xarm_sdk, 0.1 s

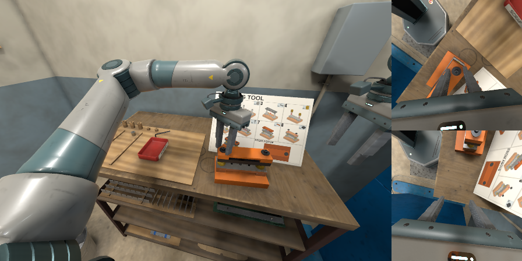R 590 -281 184, 0 0 -100, 97 25 0, 78. L 525 74 136, 0 0 -100, 52 85 0, 39. Base. Head 22 33. Camera 138 34 463, 77 31 -55, 37 -93 0
right.set_servo_cartesian([589.8, -281.3, 184.4, 180.0, 0.2, 104.7])
right.set_gripper_position(515)
left.set_servo_cartesian([524.6, 74.0, 135.6, -179.8, 0.0, 148.4])
left.set_gripper_position(262)
base.move(0.0, 0.0, 0.0)
head.move(21.5, 33.4)

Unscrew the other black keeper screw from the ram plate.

right.set_servo_cartesian([589.9, -281.4, 184.2, 180.0, 0.2, 104.6])
left.set_servo_cartesian([524.2, 73.3, 135.0, -179.8, 0.0, 136.7])
left.set_gripper_position(3)
base.move(0.0, -0.1, 0.0)
head.move(21.3, 33.5)
